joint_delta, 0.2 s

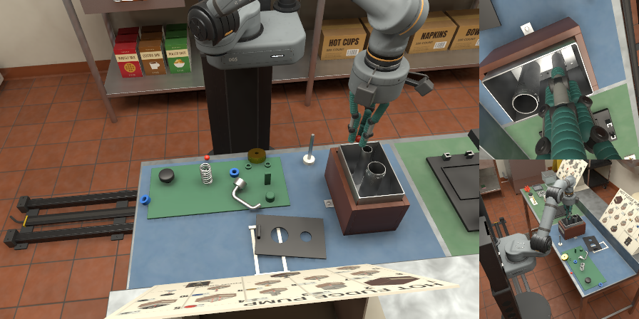R joints 27 -70 40 67 -25 87 87, 523 235 979, 0 0 -100, -93 -36 0, 14. Torso joints 736. Base. Camera 1081 -63 1571, -66 3 -75, 8 100 -3

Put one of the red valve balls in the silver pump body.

R448537512465488530464491 B500500500
